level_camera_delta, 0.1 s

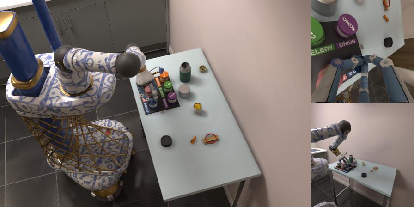R -84 1337 1017, 36 76 -54, -52 -32 -79, 5, tips 0 -6 140, 11 6 145, -6 11 143. Camera 2139, -5 80 59, 100 6 0

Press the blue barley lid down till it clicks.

R497512496500500502507t500491506i500500500m493496503
